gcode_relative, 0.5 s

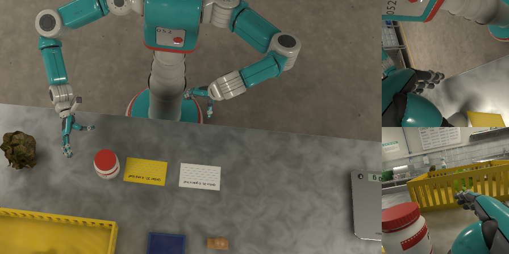R 435 -218 92, 47 81 -36, 89 -42 19, 63, tips 10 -23 71, 14 86 72, 3 86 73, -8 86 70, -20 82 56. L 328 102 194, 47 -17 -86, 73 63 28, 63, tips 10 13 79, 13 -73 81, 3 -74 80, -8 -74 78, -19 -73 65. Camera 829 16 1337, -36 5 -93, -8 99 9

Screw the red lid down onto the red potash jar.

T1 G91 G1 X-12.0 Y-19.0 Z21.0 A-6.7 B3.7 C-0.3 S63.4
